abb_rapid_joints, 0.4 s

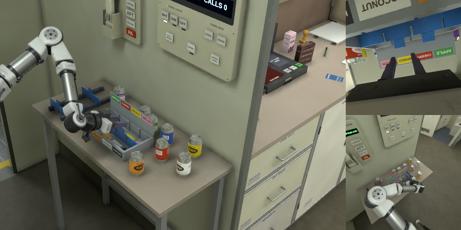R joints -23 113 114 135 146 96 -130, 713 -172 108, 91 13 -39, -14 99 0, 40. Torso joints 630. Base. Camera 5 -1488 1152, 49 67 -56, 82 -57 4
MoveAbsJ [-22.6,113.1,113.9,134.5,146.1,96.5,-129.6], vmax, fine, tool0;
g_MoveTo 40.1;
Set_torso [630.3];
Set_base [0.0,0.0,0.0];

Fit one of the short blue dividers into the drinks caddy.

MoveAbsJ [-35.1,108.9,94.9,133.4,126.3,89.4,-111.5], vmax, fine, tool0;
g_MoveTo 22.1;
Set_base [0.0,-0.2,0.0];
